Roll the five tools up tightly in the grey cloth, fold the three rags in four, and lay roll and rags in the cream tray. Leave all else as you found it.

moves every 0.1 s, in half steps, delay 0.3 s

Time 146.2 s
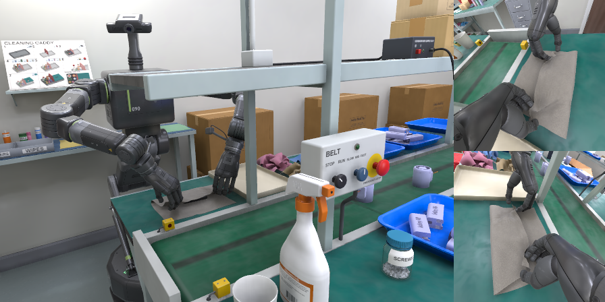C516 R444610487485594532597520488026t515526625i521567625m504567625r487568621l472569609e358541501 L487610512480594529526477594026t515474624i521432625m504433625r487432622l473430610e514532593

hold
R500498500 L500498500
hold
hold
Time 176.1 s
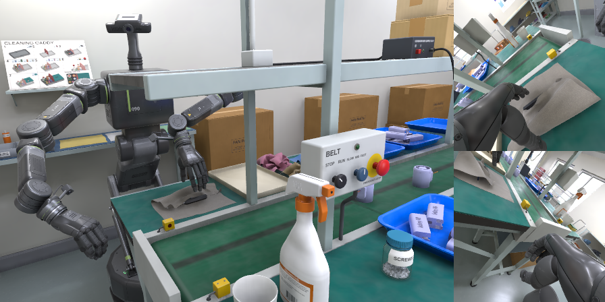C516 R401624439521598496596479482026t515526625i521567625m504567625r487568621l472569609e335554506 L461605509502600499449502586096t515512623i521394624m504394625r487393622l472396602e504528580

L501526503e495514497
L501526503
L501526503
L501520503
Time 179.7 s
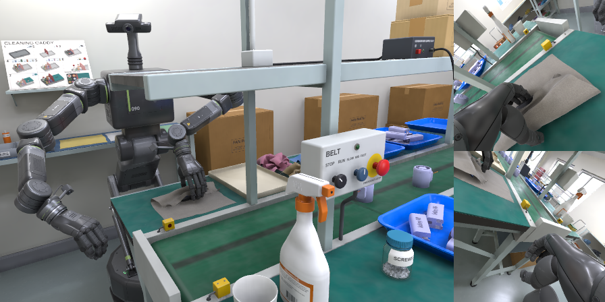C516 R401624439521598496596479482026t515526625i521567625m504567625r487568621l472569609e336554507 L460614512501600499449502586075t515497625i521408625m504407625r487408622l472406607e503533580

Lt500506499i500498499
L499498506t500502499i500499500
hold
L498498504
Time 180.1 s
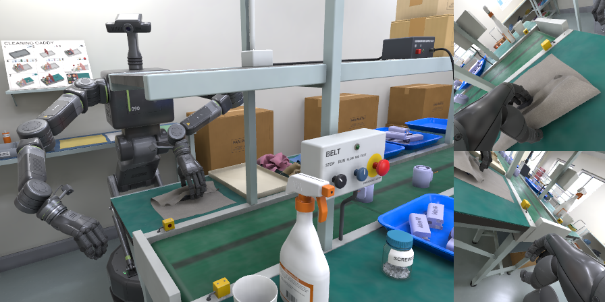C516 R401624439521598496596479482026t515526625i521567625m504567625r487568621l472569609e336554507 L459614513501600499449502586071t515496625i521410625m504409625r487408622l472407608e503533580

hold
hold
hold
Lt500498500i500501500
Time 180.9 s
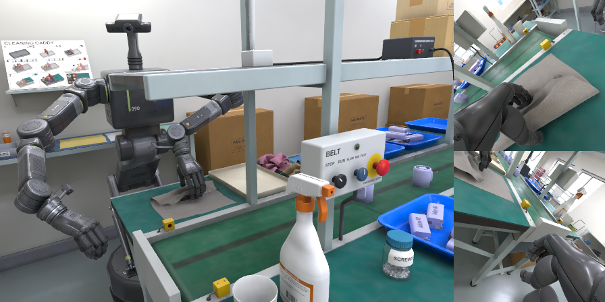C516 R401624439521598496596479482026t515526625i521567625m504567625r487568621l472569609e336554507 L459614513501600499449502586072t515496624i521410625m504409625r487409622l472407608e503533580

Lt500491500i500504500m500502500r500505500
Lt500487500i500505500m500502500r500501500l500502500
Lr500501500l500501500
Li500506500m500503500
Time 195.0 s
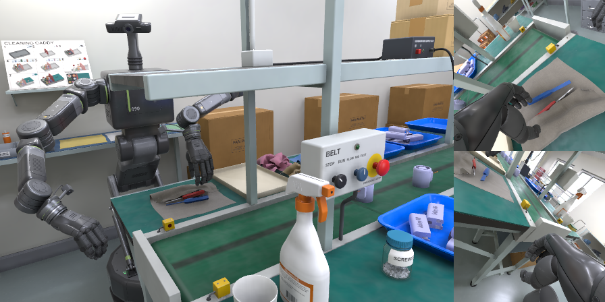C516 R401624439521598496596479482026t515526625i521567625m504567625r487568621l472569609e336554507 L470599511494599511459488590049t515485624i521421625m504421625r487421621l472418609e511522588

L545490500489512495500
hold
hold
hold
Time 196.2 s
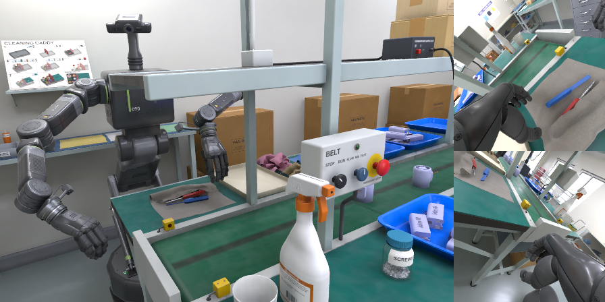C516 R401624439521598496596479482026t515526625i521567625m504567625r487568621l472569609e335554506 L478598511500600500466500594068t515494625i521411626m504411626r487411621l472409608e515524593

L437508513500482500500e465516458
L448504509500484500500l500499500e469512464
L462504508500488500500e475510474
L481502506
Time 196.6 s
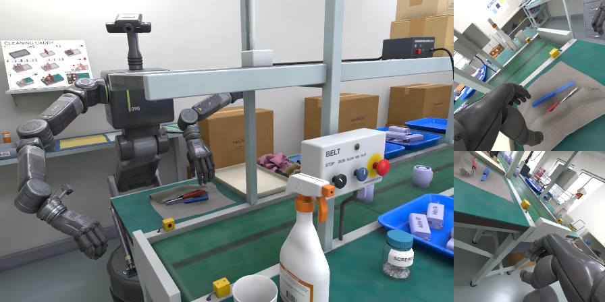C516 R401624439521598496596479482026t515526625i521567625m504567625r487568621l472569609e336554507 L465600513501600499455502589074t515498624i521408625m504409625r487408621l473407608e508526585

hold
hold
L501498503
hold
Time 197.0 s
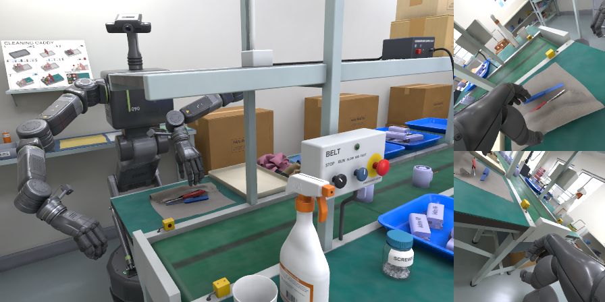C516 R401624439521598496596479482026t515526625i521567625m504567625r487568621l472569609e336554507 L458601514501600499449502586074t515498624i521408625m504409625r487408621l473406608e505528582

hold
L501502503
L501508503
L501516503
L499520502
L499524502
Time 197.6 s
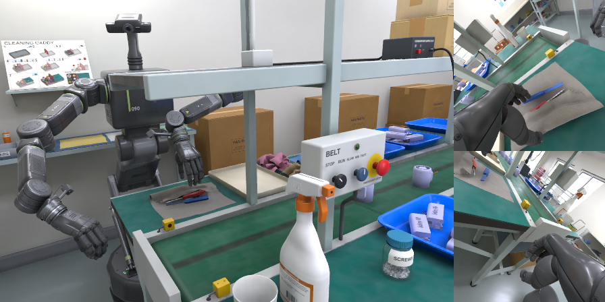C516 R401624439521598496596479482026t515526625i521567625m504567625r487568621l472569609e336554507 L458602514501600499449502586074t515498624i521408625m504409625r487408621l473406608e505528582

L501524503
L501522503
L501522503
L501522503
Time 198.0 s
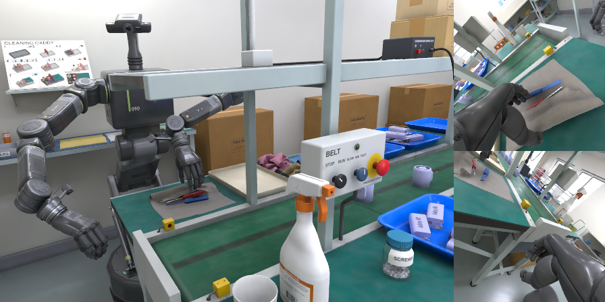C516 R401624439521598496596479482026t515526625i521567625m504567625r487568621l472569609e336554507 L458607514501600499449501586074t515498624i521408625m504409625r487408621l473406608e504532581

L501522503e494508495
L501518503
L501512503
hold
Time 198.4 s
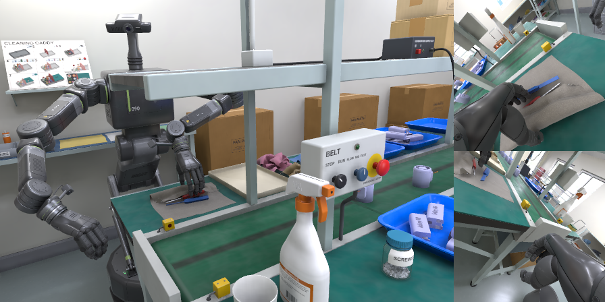C516 R401624439521598496596479482026t515526625i521567625m504567625r487568621l472569609e336554507 L458612514501600499449501586074t515498624i521408625m504409625r487408621l473406608e504534581

L501500503
hold
hold
Lt500494500i500506500m500505500r500506500l500505502
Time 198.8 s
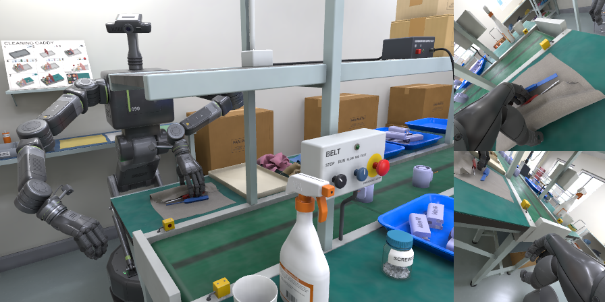C516 R401624439521598496596479482026t515526625i521567625m504567625r487568621l472569609e336554507 L458614514501600499449502586074t515498624i521408625m504409625r487408621l473406608e503535581

L498498504i500511500m500511500l500510502
Lt500494500i500505500m500506500r500506500l500508501
L497498505t500494500i500505500m500505500r500505500
L499498506t500495500m500502500r500505500l500501500
Lr500507500l500505500
L500498504t500496500i500503500m500503499r500507500l500506500
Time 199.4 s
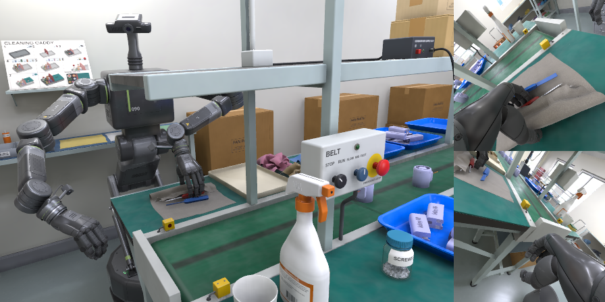C516 R401624439521598496596479482026t515526625i521567625m504567625r487568621l472569609e336554507 L458614514501600499449502586061t515492624i521416625m504417626r487415621l473416609e503535581

L500498504i500503500r500506500l500506500
L499498506t500496500i500503500m500502500
Lt500500501i500499500m500499500r500495500l500495500
L498498504t500501500
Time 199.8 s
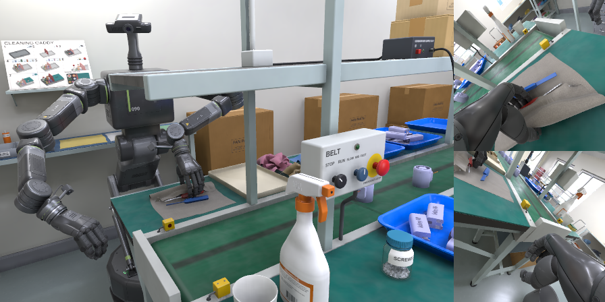C516 R401624439521598496596479482026t515526625i521567625m504567625r487568621l472569609e336554507 L458614515501600499449502586053t515488624i521419625m504419625r487422621l473421609e503535581

L498498504m500499500
hold
hold
hold
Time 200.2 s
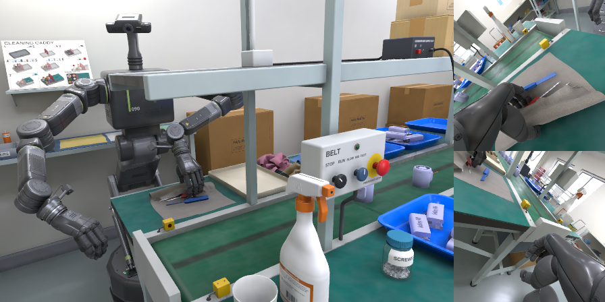C516 R401624439521598496596479482026t515526625i521567625m504567625r487568621l472569609e336554506 L457614515501600499449502586052t515487624i521419625m504419625r487419621l473417609e503535581

hold
hold
hold
hold
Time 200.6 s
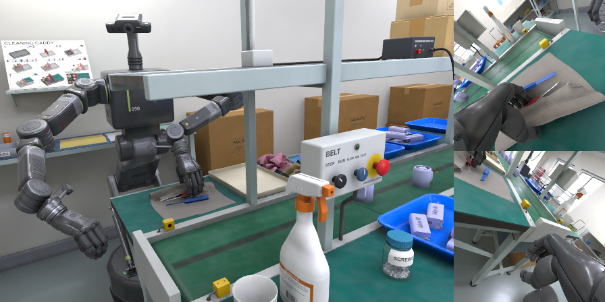C516 R401624439521598496596479482026t515526625i521567625m504567625r487568621l472569609e336554506 L457614515501600499449502586053t515487624i521419625m504419625r487418621l473417609e503535581

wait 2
L500498504t500505500i500495500m500495500r500495500l500494500
L500496504t500507500i500493500m500493500r500493500l500495500
L499496506
L498496504l500498499
L493498501
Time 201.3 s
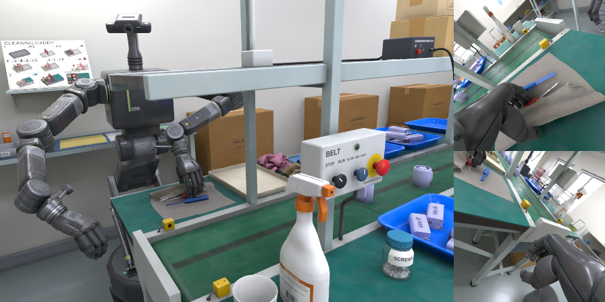C516 R401624439521598496596479482026t515526625i521567625m504567625r487568621l472569609e336554507 L457614516501600499449502586058t515490624i521416625m504417625r487416621l472413609e504535581

L487498495
L482498495l500499500
L483498494
L483498494
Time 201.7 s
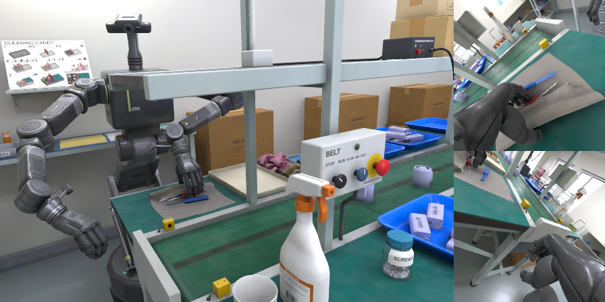C516 R401624439521598496596479482026t515526625i521567625m504567625r487568621l472569609e336554507 L456614516501600499449502586067t515494624i521412625m504412625r487412621l472410609e503536580

L485498495
L489498499
hold
hold
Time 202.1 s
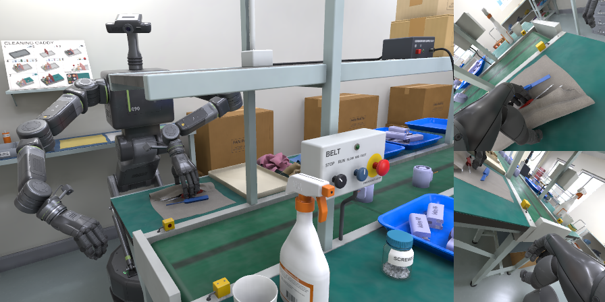C516 R401624439521598496596479482026t515526625i521567625m504567625r487568621l472569609e336554507 L453614514501600499449502586067t515494624i521412625m504412625r487412621l472409609e500537578

Lt500496500i500503500m500503500r500503500l500504501
L502498501t500494500i500505500m500505500r500506500l500506501
Lt500494500i500505500
Lt500495500i500505500m500505500r500505500l500504500
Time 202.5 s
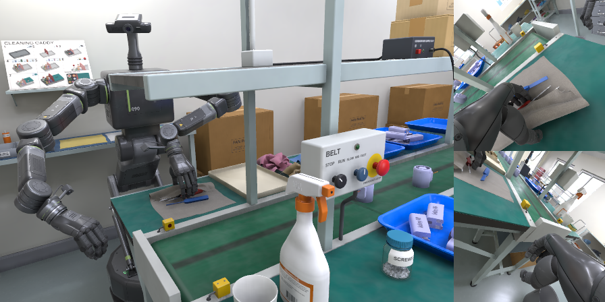C516 R401624439521598496596479482026t515526625i521567625m504567625r487568621l472569609e336554506 L452614514501600499449502586067t515494624i521412625m504412625r487412621l472409609e500537578

Li500502500m500501500r500505500l500504499
Lt500494500i500503500m500501500r500505500l500505499
Lt500499500i500501500m500502500r501500500l500499500
L502498501t500497500i500502500m500501500r501500500l500503500
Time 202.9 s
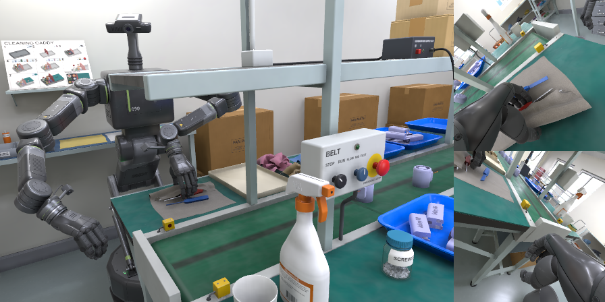C516 R401624439521598496596479482026t515526625i521567625m504567625r487568621l472569609e336554507 L452614513501600499449502586055t515488624i521418625m504418625r487418621l472417610e500537578

Lt500502500i500501500m500501500r500498500l500498500
L503498499
hold
hold
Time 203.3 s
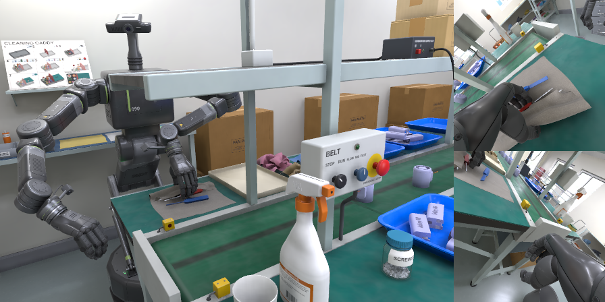C516 R401624439521598496596479482026t515526625i521567625m504567625r487568621l472569609e336554507 L452614513501600499449502586051t515486624i521420625m504419625r488420621l472420609e500537578

L502498501
L503498499
hold
hold
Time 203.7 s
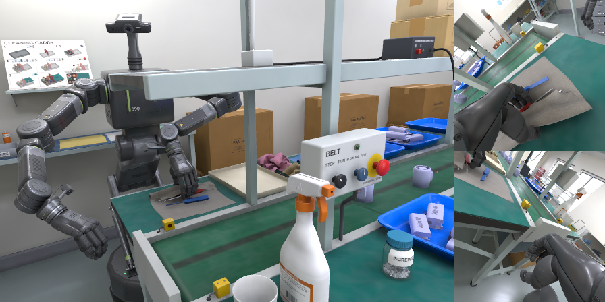C516 R401624439521598496596479482026t515526625i521567625m504567625r487568621l472569609e336554507 L452614513501600499449502586052t515487624i521420625m504419625r487419621l472418609e500537578

hold
hold
hold
hold
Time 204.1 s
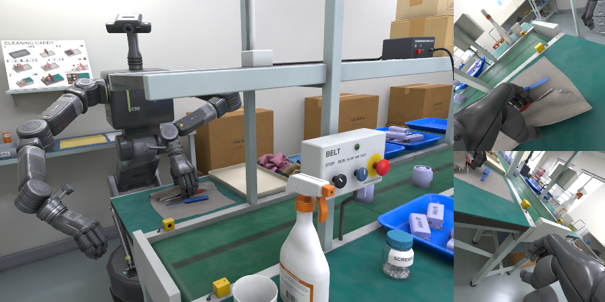C516 R401624439521598496596479482026t515526625i521567625m504567625r487568621l472569609e336554506 L452614513501600499449502586052t515487624i521420625m504419625r487419621l472418609e500537578

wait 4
Lt500503500i500496500m500497500r500497500l500496500
L499496502
L499494502
L501492503
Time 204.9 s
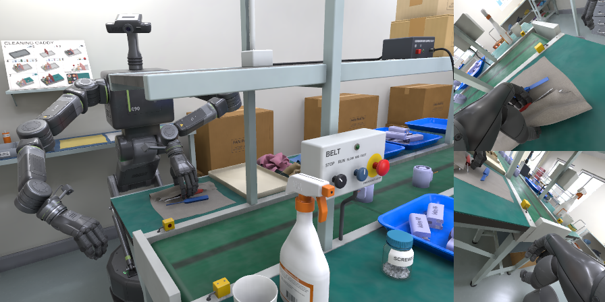C516 R401624439521598496596479482026t515526625i521567625m504567625r487568621l472569609e336554506 L452614513501600499449502586053t515488624i521420625m504419625r487418621l472417609e500537578

L501486503
L502480501e501484498
L502474501e501480498
L501472503
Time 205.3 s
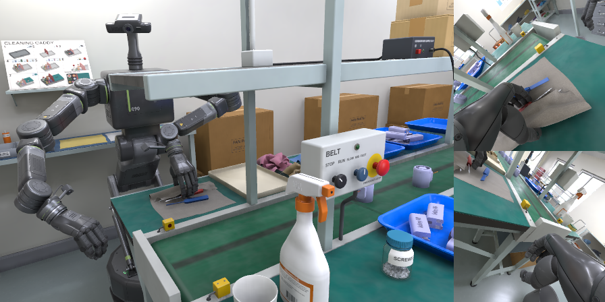C516 R401624439521598496596479482026t515526625i521567625m504567625r487568621l472569609e336554507 L452613513501600499449502586058t515490624i521416625m504416625r487416621l472414609e500536578

L500470504
L501470503
L502470501
L499474502
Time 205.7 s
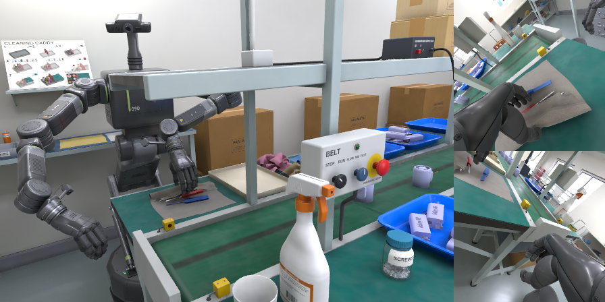C516 R401624439521598496596479482026t515526625i521567625m504567625r487568621l472569609e336554507 L452608513501600499449502586058t515490624i521416625m504416625r487416621l472414609e500533578

L499480502
hold
hold
hold
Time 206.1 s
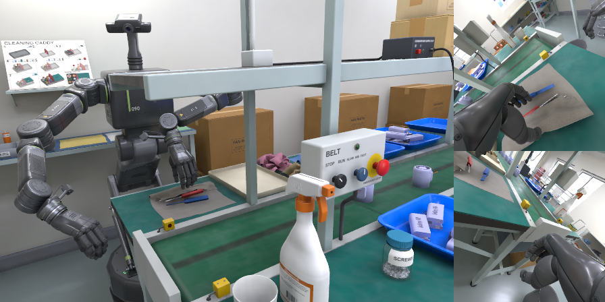C516 R401624439521598496596479482026t515526625i521567625m504567625r487568621l472569609e336554507 L452603512501600499449502586058t515490624i521416625m504416625r487416621l472414609e501530578

L523502478500508500500t500493500i500506500m500505500r500506500l500506500
L544504453502516501500t500488500i500511500m500511500r500511500l500512500e510492507
L557506437502522501500t500487500i500512500m500512500r500512500l500512500e512492511
L555504441501522503500t500499500i500501500m499500500r500505500l500505500e508496506
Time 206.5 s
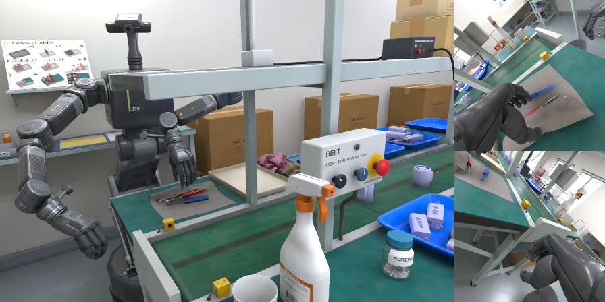C516 R401624439521598496596479482026t515526625i521567625m504567625r487568621l472569609e336554507 L453603511501600499450502587056t515489624i521417625m504417625r487417621l472415609e501530578

L535502462499514502500t501495500i500502500m500501500r500504500l500504500
Lt500498500i500504500m500504500
L502496501m500505500
Lt500501500i500501500m500501500
